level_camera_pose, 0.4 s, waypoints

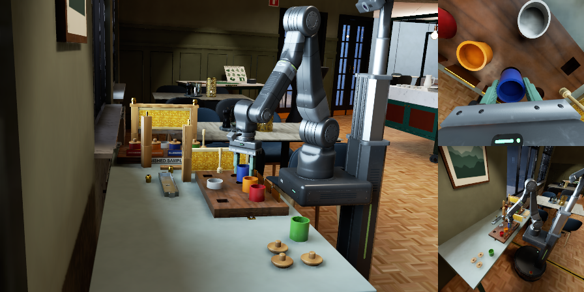R 109 431 1531, 0 100 0, -83 0 56, 52. Base. Camera 503, 1 22 98, 100 -4 0
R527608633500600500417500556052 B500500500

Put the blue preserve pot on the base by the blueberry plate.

R527609633500600500417500556041
